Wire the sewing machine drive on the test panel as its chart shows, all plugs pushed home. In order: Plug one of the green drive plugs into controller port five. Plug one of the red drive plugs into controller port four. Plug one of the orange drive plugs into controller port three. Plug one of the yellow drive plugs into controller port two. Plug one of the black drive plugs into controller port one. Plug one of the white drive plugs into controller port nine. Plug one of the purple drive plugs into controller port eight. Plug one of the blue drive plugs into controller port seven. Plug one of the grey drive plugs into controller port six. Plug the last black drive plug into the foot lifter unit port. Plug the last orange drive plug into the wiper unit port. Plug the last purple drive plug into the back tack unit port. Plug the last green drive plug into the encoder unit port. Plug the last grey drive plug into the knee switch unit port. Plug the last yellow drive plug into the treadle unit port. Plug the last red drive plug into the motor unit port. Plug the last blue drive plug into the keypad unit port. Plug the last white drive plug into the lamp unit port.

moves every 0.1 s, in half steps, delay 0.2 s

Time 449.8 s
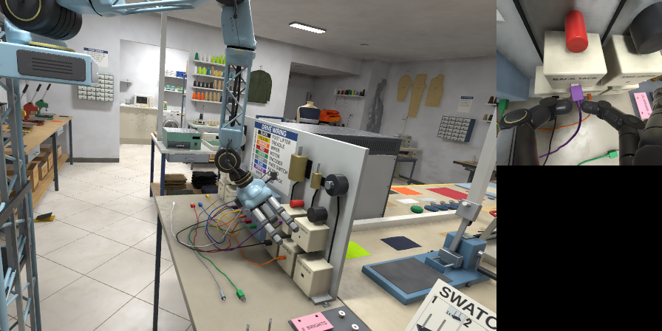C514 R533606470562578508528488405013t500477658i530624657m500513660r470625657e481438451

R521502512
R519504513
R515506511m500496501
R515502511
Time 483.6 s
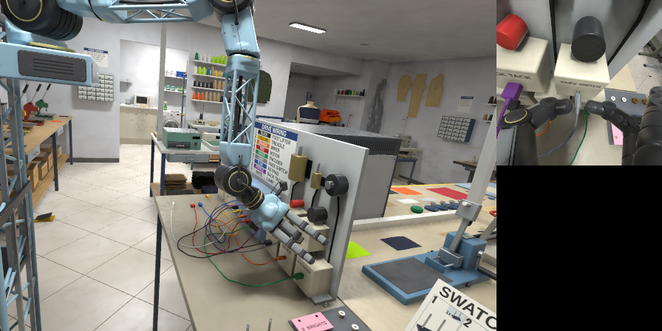C514 R546604447573565522541485410020t500477658i530622660m500520660r470617663e482446449

Ri500505496r500503497
Ri500505496r500505496
R498500501498502501500
R497500500500504503500r500505496
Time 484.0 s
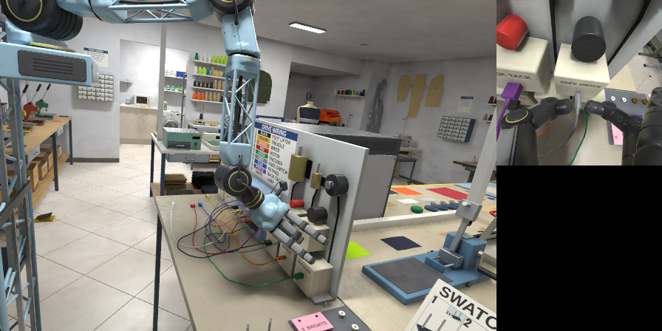C514 R546604447573565522541485410019t500478657i530624658m500520660r470620661e482446449

R497500500498506504500r500504496
R497502500498506504500r500502498
R498502501498506504500
R497502500499506506500
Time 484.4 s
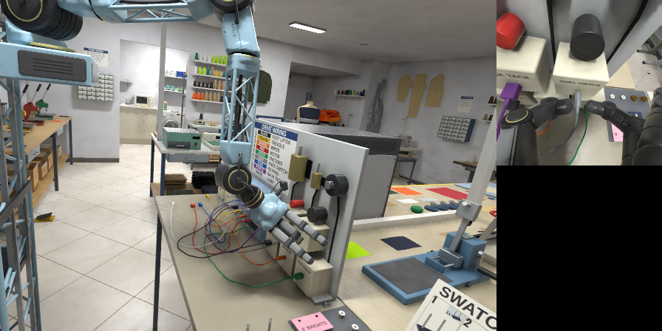C514 R545604447572567520539485409019t500478658i530625657m500520660r470624658e482445450

R497500500499504506500
R497500500498504504500
R497500500498504504500
R497502500498506504500
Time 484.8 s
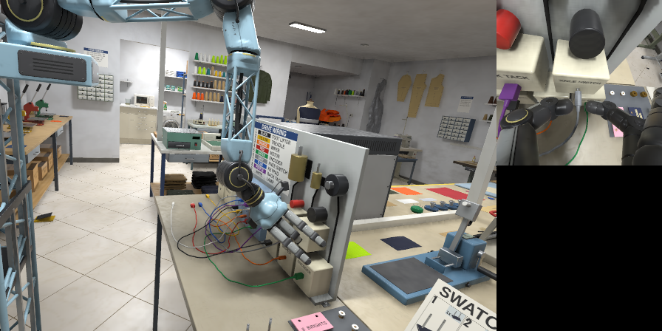C514 R545605447570569517536486408019t500478658i530625657m500520660r470625657e482444452

R497502500498506504500
R497502500498506504500
R497500500498504504500
R497500500499504506500
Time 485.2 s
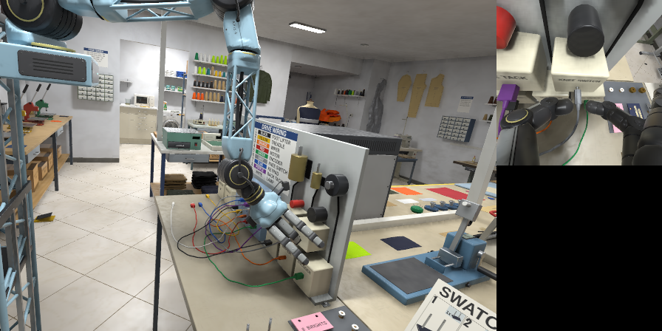C514 R544605447569571513533485407019t500478658i530625657m500520660r470625657e482443454

R497502500499506506500
R499502498498506504500
R498502501498504504500
R498500501498504504500
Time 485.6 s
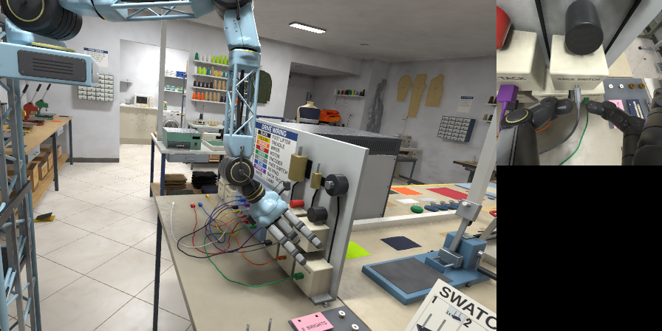C514 R544606446567573510530486406019t500478658i530625657m500520660r470625657e482442456

R497500500499506506500
R497500500499506506500
R500500500498506504500
R497502500498504504500
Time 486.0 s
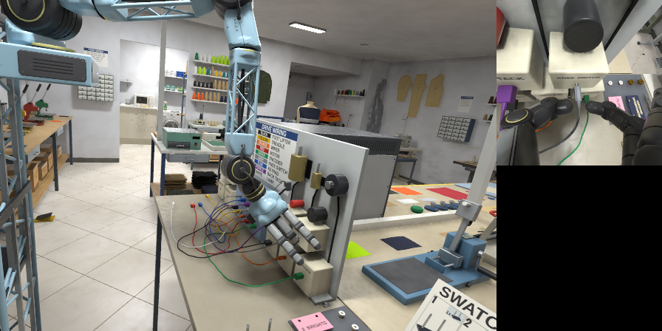C514 R543606446565576507527486405019t500478658i530625657m500520660r470625657e482441458

R497502500498504504500
R498500497499504506500
R499500498499506506500
hold
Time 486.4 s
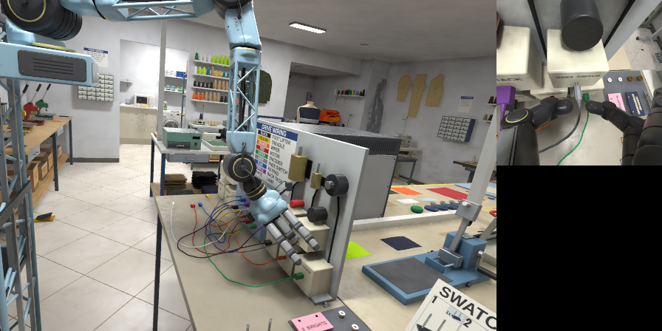C514 R543606446563577504525485404019t500478658i530625657m500520660r470625657e481440460

hold
hold
R499504498t500503500m500496500e501504512
R499506498t500505500m500495500e501506509
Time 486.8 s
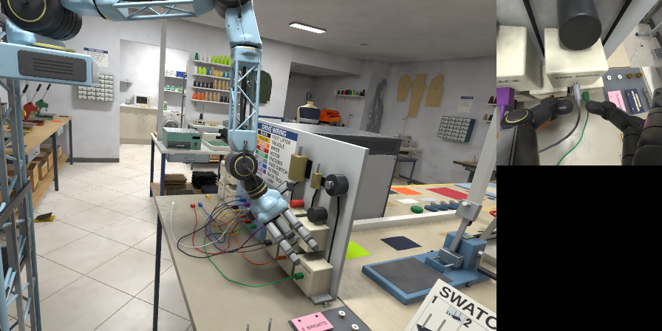C514 R543606446562579503523486404019t500478658i530625657m500520660r470625657e481439460

Rm500495500e501506502
Rt500504500m500495500
Rt500503500m500495500
R501498502t500498500m500495500
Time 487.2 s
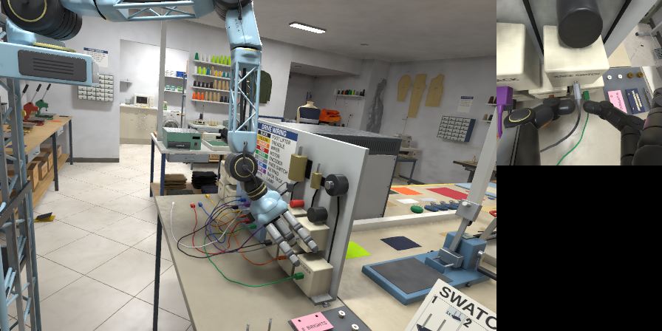C514 R543607446562579503523486404011t500482658i530625657m500516660r470625657e481440461

R504498502m500495500
R506498501m500495500
R508496501m500495500
R511494502t500505499i500498501m500495497r500499501
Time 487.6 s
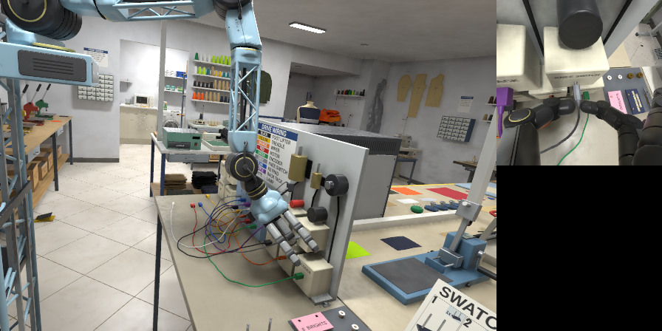C514 R543607446562579503523485404006t500481658i530625657m500511660r470625657e481440461

R512494504t500513494i500494505m500484489r500494505
R512496504t500520489i500493506m500475481r500493506
R515496504t500521488i500492506m500472479r500493506
R519498503i500492506r500492506
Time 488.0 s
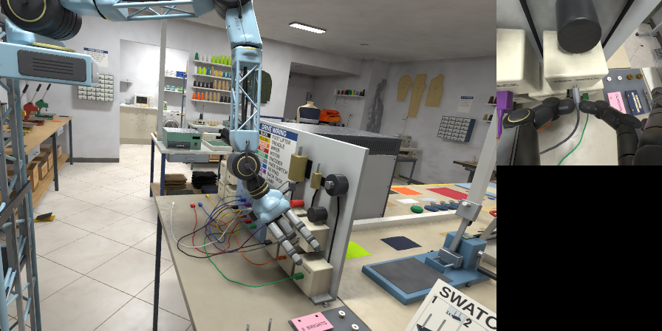C514 R544606446561579503523486404005t500481658i530622659m500509660r470622659e481440461

R521500505t500521487i500492506r500492506
R521500505i500492505r500492506
R516504501i500492505m500471479r500492505
Ri500492505r500492505
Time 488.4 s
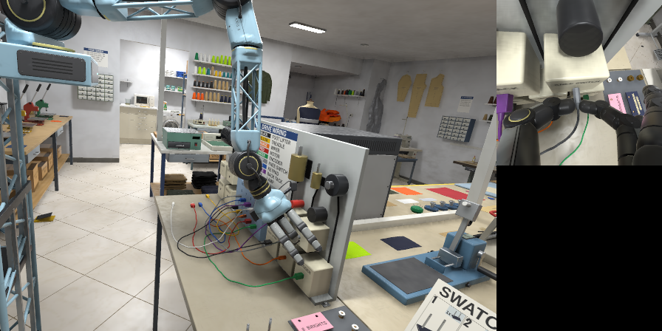C514 R545606447561579503523486404005t500481659i530612666m500510660r470613667e481440461

Ri500492505
R513502501i500492505r500494504
R507500500i500492504r500495503
R503500498
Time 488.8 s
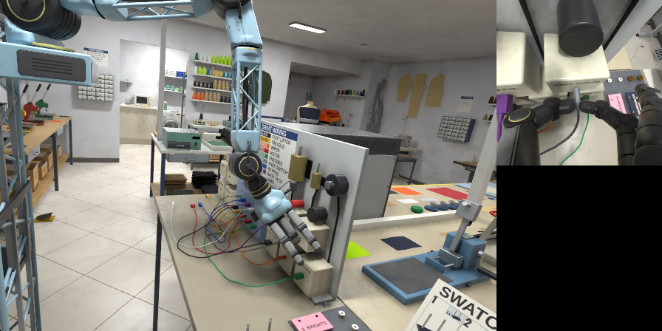C514 R545606447562579503523486404005t500481659i530603672m500510660r470604672e481440461

R500500497r500499500
R500502497i500497501m500471478
Rt500521486r500499500
Rr500497501
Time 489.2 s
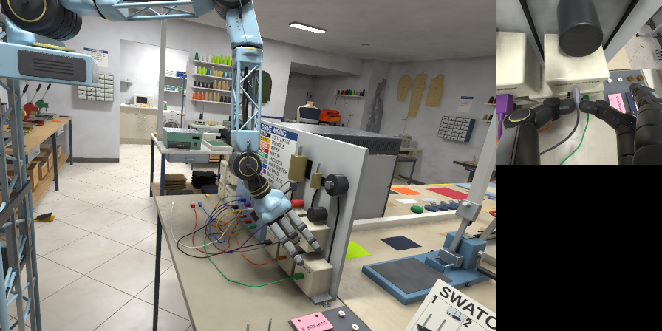C514 R545606447562579503523486404005t500481659i530596676m500510661r470600674e481440461

hold
Rr500496501
hold
R500502497t500519488i500503499m500474481r500501500
Rt500509493i500514493m500489490r500513494
Rt500497499i500519489m500508498r500518490
Rt500491500i500521487m500515499r500520488
Rt500490501i500518487m500517500r500515489
